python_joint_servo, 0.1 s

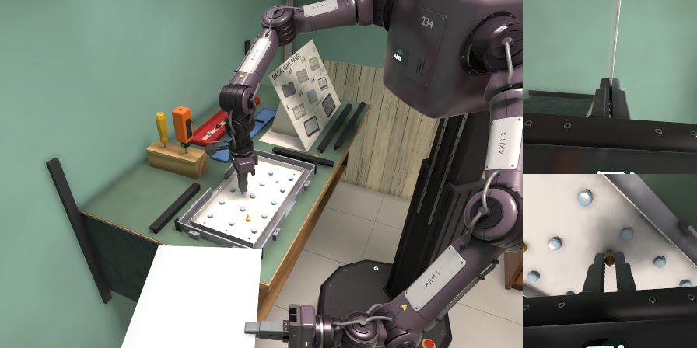R joints 77 26 -107 74 -65 -5 136, 519 -148 36, 0 0 -100, 4 -100 0, 13. L joints 36 42 -97 47 59 13 -1, 626 335 67, 94 -34 0, 0 0 100, 1. Torso joints 867. Base. Camera 723 747 755, -23 -77 -59, -96 29 -1
right.servo_j([1.351, 0.458, -1.865, 1.295, -1.139, -0.090, 2.382])
right.gripper.move(0.013)
left.servo_j([0.623, 0.741, -1.696, 0.816, 1.036, 0.229, -0.019])
left.gripper.move(0.001)
torso.move(0.867)
base.move(0.000, 0.000, 0.000)

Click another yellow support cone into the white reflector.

right.servo_j([1.344, 0.452, -1.867, 1.280, -1.133, -0.090, 2.375])
right.gripper.move(0.000)
left.servo_j([0.619, 0.734, -1.691, 0.806, 1.045, 0.233, -0.016])
left.gripper.move(0.000)
